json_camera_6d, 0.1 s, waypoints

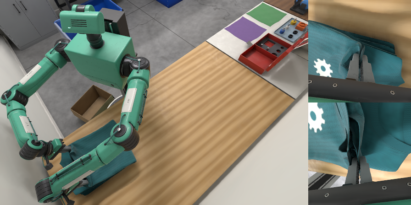R -466 258 1008, 43 22 88, -69 70 16, 4. L -346 402 910, 39 26 89, -73 67 12, 5. Base. Camera 1900, -7 -51 -86
{"right": {"position": [-0.466, 0.258, 1.008], "rotation": [0.582, 0.676, -0.453, -0.693, 0.703, 0.160], "gripper": 0.004}, "left": {"position": [-0.346, 0.402, 0.910], "rotation": [0.564, 0.693, -0.449, -0.729, 0.673, 0.123], "gripper": 0.005}, "base": [0.000, 0.000, 0.000]}

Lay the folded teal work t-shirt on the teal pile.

{"right": {"position": [-0.472, 0.259, 1.008], "rotation": [0.567, 0.689, -0.452, -0.704, 0.690, 0.167], "gripper": 0.000}, "left": {"position": [-0.356, 0.406, 0.911], "rotation": [0.549, 0.702, -0.454, -0.750, 0.654, 0.103], "gripper": 0.000}, "base": [0.000, 0.000, 0.000]}
